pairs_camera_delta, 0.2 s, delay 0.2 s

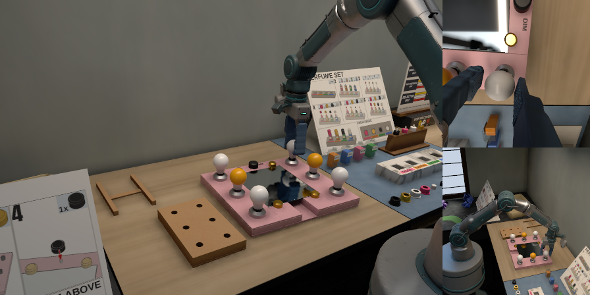R 221 -7 1142, -4 92 39, -24 -39 89, 54. Base. Camera 514, 4 -92 -39

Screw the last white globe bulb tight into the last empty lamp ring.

position x=-18 y=+6 z=-15 rotation rx=+2.5 ry=-52.7 rz=-22.1 | base forward=+0 left=+0 turn_left=+0.0
